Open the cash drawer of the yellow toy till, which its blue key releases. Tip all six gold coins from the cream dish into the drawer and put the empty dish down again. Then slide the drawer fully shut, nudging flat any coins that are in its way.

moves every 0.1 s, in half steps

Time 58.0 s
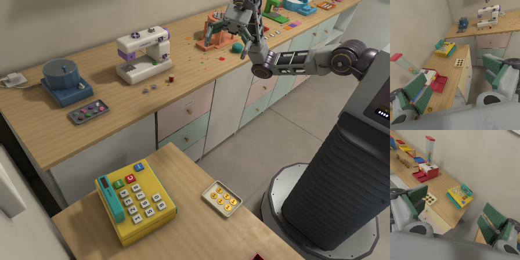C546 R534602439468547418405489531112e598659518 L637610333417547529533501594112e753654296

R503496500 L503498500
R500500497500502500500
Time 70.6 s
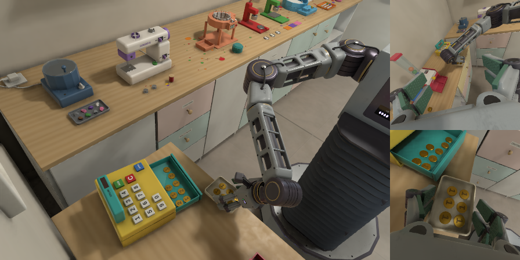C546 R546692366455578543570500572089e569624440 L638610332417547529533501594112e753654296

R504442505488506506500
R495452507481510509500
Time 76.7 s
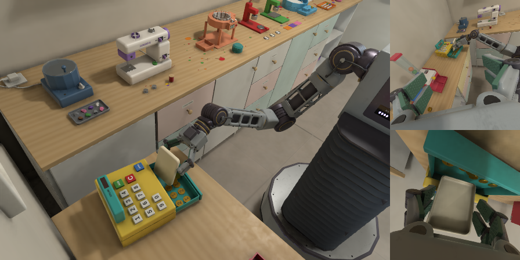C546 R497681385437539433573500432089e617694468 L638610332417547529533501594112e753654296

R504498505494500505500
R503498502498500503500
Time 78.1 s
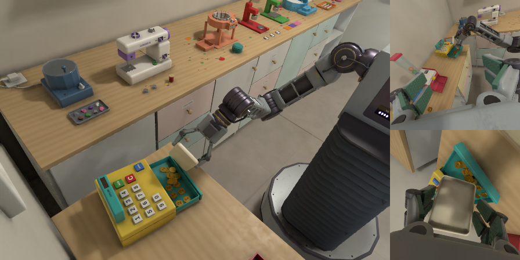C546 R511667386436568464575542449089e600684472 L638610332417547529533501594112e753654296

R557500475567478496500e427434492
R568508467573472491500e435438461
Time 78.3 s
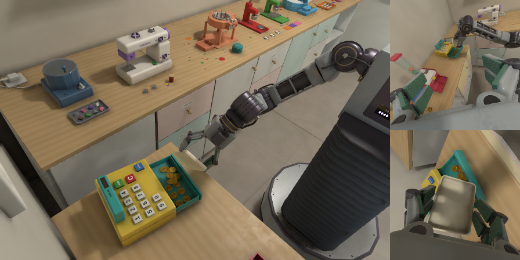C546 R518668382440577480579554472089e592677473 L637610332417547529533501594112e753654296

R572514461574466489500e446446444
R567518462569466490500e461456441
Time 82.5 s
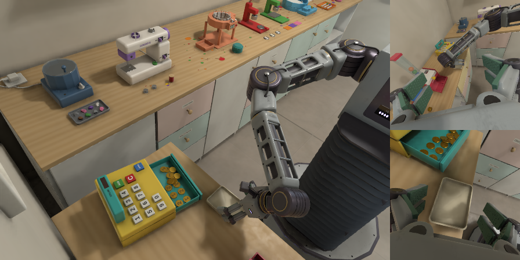C546 R550694360455578543569500573112e572627434 L638610332417547529533501594112e753654296

R493468524500476500500e483474537
R484476536500466497484
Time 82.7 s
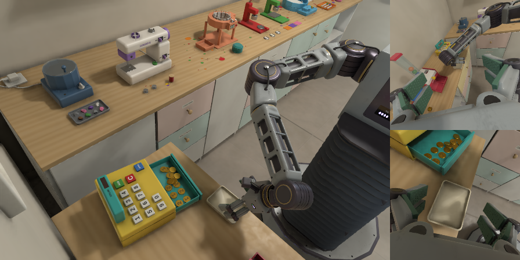C546 R549690362451578538561500579112e570624439 L638610332417547529533501594112e753654296

R476484547500458497500
R473490552500454497460
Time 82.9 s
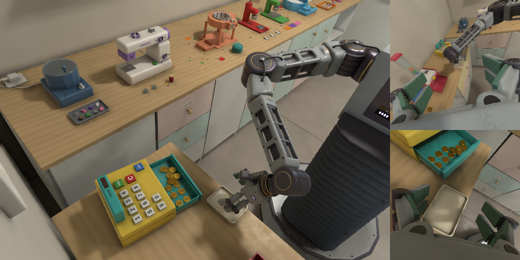C546 R547688367446579529547499588100e567622448 L638610332417547529534501594112e753654296

R470494552501452496466
R468494551501452496460
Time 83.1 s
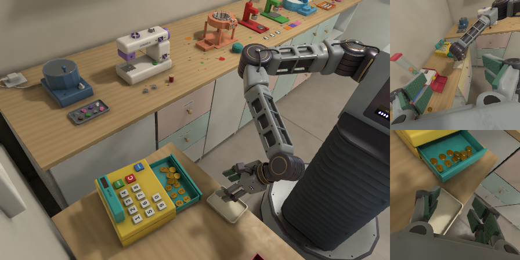C546 R545688371444580522535499594071e566620459 L638610332417547529533501594112e753654296

R467496550500452497470
R466500547500452497460
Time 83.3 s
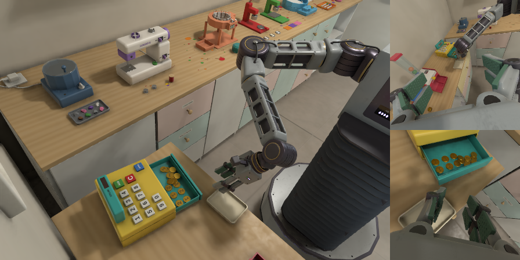C546 R540688377442581509513498599040e565619470 L638610332417547529533501594112e753654296

R463504545500450497468
R461506544500450497480
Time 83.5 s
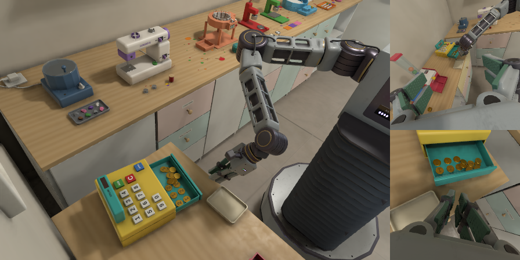C546 R536689382442581498494498600006e567618481 L638610332417547529534501594112e753654296

R459508544500452497500
R458510541501452496500e524490581
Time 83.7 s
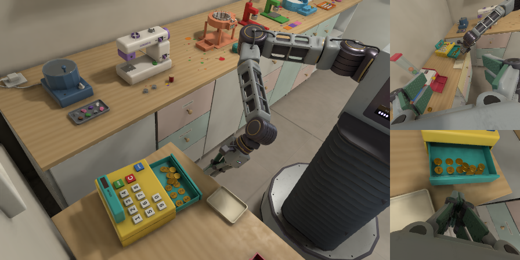C546 R532690387444582488476498597000e569618491 L638610332417547529533501594112e753654296

R460514535499454494500
R464516530498460496500
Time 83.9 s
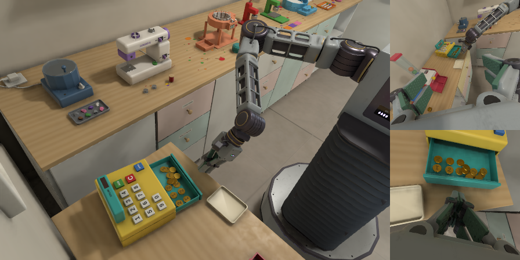C546 R527692390449583478459499591000e572617499 L638610333417547529533501594112e753655296

R470518525498470499500
R478518514500480500500
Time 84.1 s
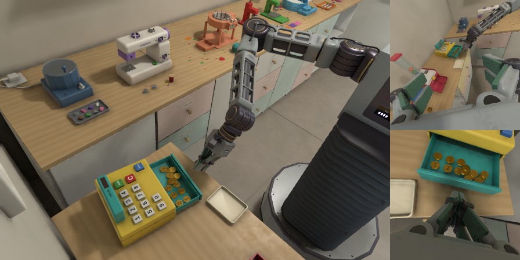C546 R524694393452584473451500587000e574617504 L638610332417547529533501594112e753655296

R487516505500488500500
R493512500
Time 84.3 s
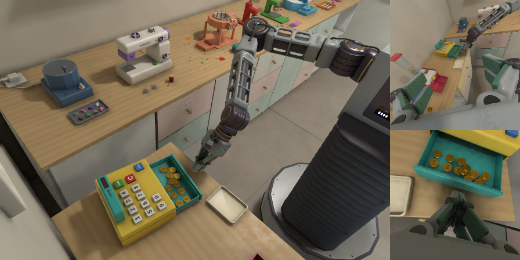C546 R522696394454584470444500583000e574618504 L638610333417547529533501594112e753655296

hold
hold
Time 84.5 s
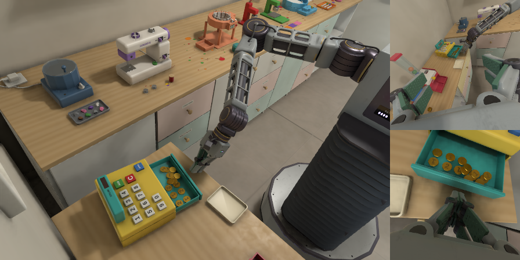C546 R521697394455584469444500583000e574618504 L637610332417547529533501594112e753655296

R502496501
hold
hold
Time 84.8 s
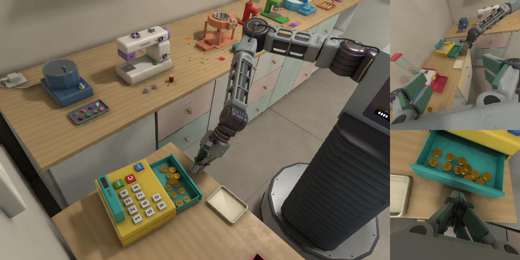C546 R521697394455584469444500583000e574618504 L638610332417547529533501594112e753655296

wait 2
R504496498
hold
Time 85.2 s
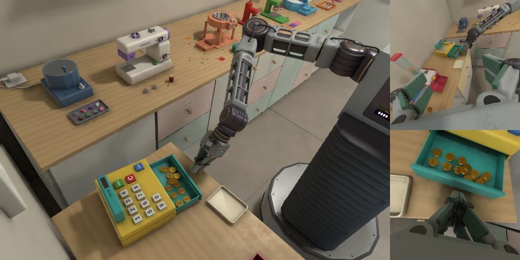C546 R521697394455584469444500583000e574618504 L638610332417547529533501594112e753655296

hold
hold
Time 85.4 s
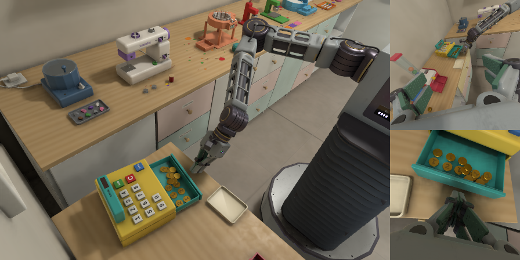C546 R521697394455584469444500583000e574618504 L638610332417547529533501594112e753655296

R497496498
R492496494
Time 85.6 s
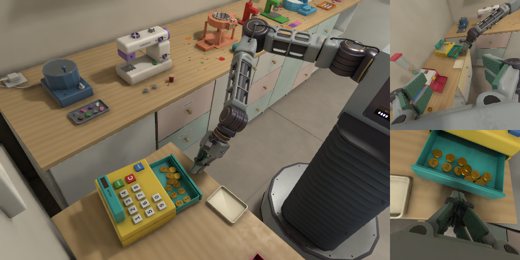C546 R521697393454584469444500583000e573618503 L638610332417547529533501594112e753655296

R485496487
R477496481
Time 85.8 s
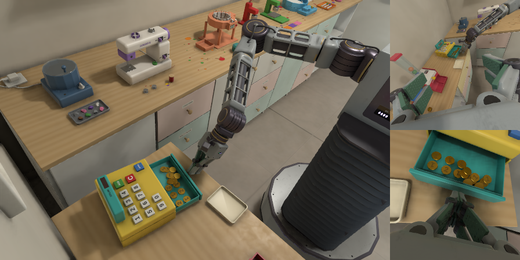C546 R518697391455584469444500583000e573618502 L638610332417547529533501594112e753655296

R466496476
R458496473500500500500
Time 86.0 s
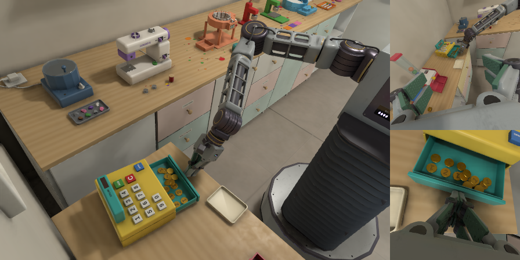C546 R514697389455584470444500583000e571618498 L638610332417547529533501594112e753655296

R455496470
R453496466500500500500e483496448
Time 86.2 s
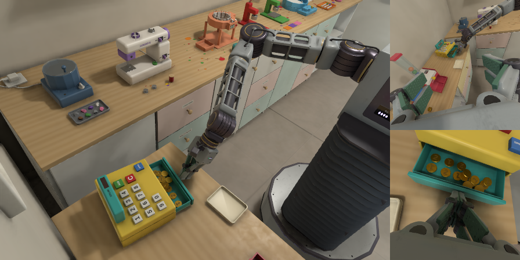C546 R509697385455584470444500583000e570618494 L638610332417547529533501594112e753655296

R453496466
R454494468
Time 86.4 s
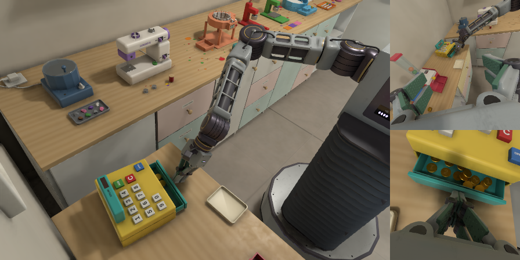C546 R504697382455584470444500583000e568618488 L638610332417547529533501594112e753654296

R461496472
R466496476
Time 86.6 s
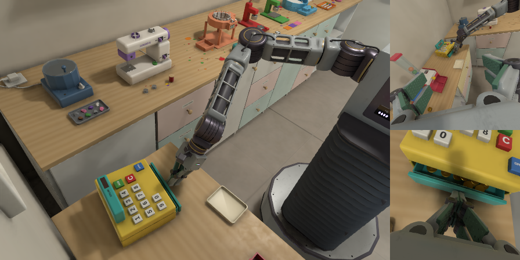C546 R499697379455584470444500583000e567618484 L638610332417547529533501594112e753654296

R476494483
R484494488
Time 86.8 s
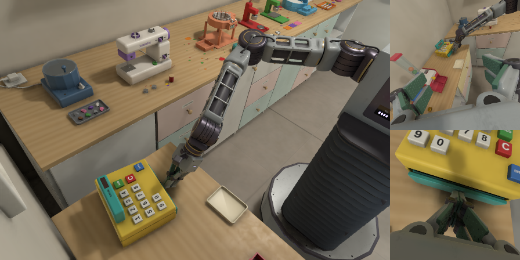C546 R497697377455584470444500583000e566619481 L638610332417547529533501594112e753654296

R490496493
R493496495
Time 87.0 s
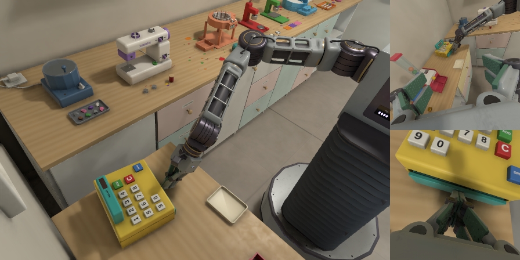C546 R496697376455584470444500583000e566619480 L638610332417547529533501594112e753654296

hold
hold
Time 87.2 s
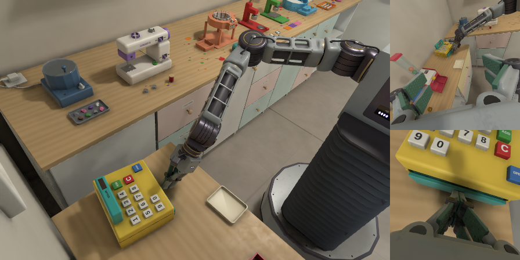C546 R495697376455584470444500583000e566619479 L638610332417547529533501594112e753654296

hold
hold
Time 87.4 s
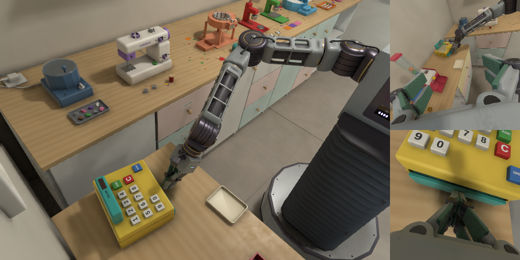C546 R495697376455584470444500583000e566619479 L638610332417547529533501594112e753654296

R508492503
R514486508500500500509
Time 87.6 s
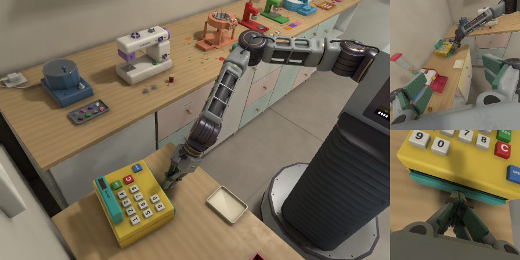C546 R496696376455584470444500583000e566619480 L637610332417547529533501594112e753654296

R520476514499500502500
R528470520498500503539
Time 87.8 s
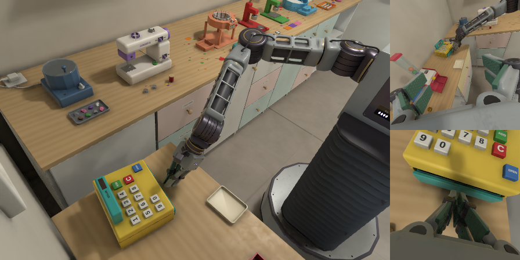C546 R498695377454584469444500583005e567618482 L637610332417547529533501594112e753654296

R531462522497500505500
R534458522497500505540
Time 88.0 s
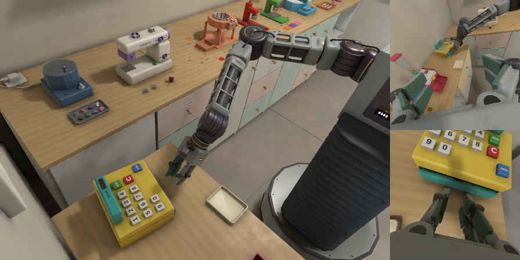C546 R502690380452582468444500583041e568617487 L638610333417547529534501594112e753654296

R532458520495500507540
R529458518494500508540
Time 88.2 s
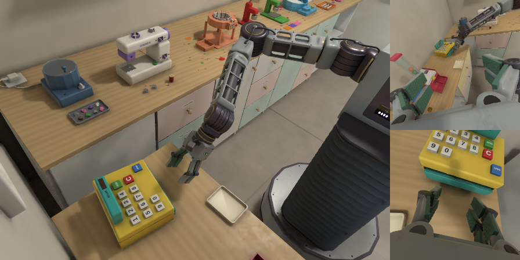C546 R505686383450580466444500583077e569616492 L638610333417547529533501594112e753654296

R524460517495500507540
R521466515497500505526
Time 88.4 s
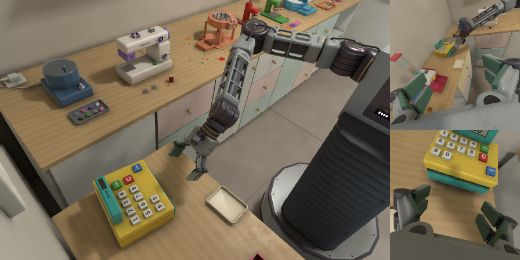C546 R508682384448578465444500583111e571616497 L638610332417547529533501594112e753654296

R516476512498500506500
R513484506
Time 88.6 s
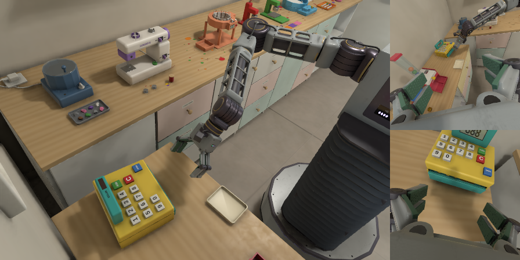C546 R509680385447577464444500583112e572616499 L638610333417547529533501594112e753654296

hold
hold
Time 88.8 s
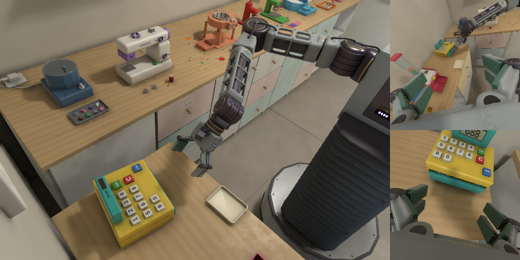C546 R509680385447577464444500583112e572615500 L638610332417547529533501594112e753654296

hold
hold
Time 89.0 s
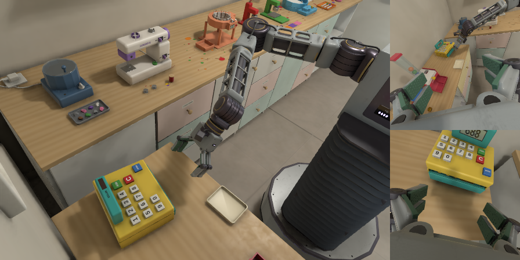C546 R509680385447577464444500583112e572615500 L638610332417547529533501594112e753654296

hold
hold
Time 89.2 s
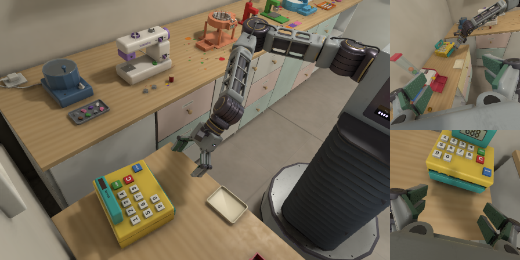C546 R509680385447577464444500583112e572615500 L638610332417547529533501594112e753654296

hold
hold
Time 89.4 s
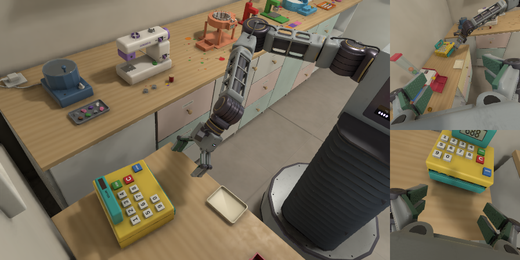C546 R509680385447577464444500583112e572615500 L638610332417547529533501594112e753654296

done
